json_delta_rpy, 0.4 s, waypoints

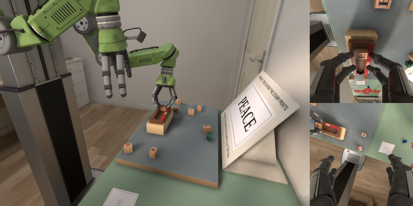R 369 -120 1064, 4 10 -99, 33 -94 -7, 126, tips 18 -74 147, 18 74 147, -18 74 147, -18 -74 147. L 421 175 866, 0 -36 -93, 100 0 0, 35, tips 18 25 147, 18 -26 146, -18 -21 146, -18 21 146. Base. Camera 620 -554 1212, -29 87 -40, 95 31 -1

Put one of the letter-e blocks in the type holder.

{"right": {"position": {"x": 0.0, "y": 0.4, "z": 0.1}}, "left": {"position": {"x": -0.4, "y": -0.2, "z": -1.2}, "rotation": {"roll": -0.1, "pitch": 0.1, "yaw": 0.0}, "grip": 0.43, "thumb": {"thumb_x": 0.0, "thumb_y": 7.3, "thumb_z": -0.4}, "index": {"index_x": 0.0, "index_y": -10.3, "index_z": 0.0}, "middle": {"middle_x": 0.0, "middle_y": -9.7, "middle_z": 0.7}, "ring": {"ring_x": 0.0, "ring_y": 10.0, "ring_z": 0.7}}, "base": {"forward": 0.1, "left": 0.1, "turn_left": 0.0}}
